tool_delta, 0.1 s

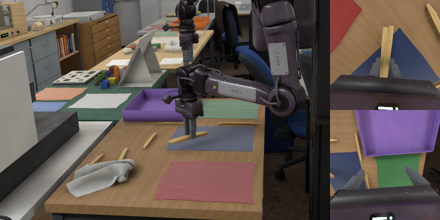R 71 393 1962, 0 100 0, 20 0 98, 110. L 50 570 1580, 0 100 -1, -49 1 87, 23. Base. Camera 618, -2 29 96, 100 7 0

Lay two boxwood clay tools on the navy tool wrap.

R500500500500500500500 L487508498500500483496 B500500500
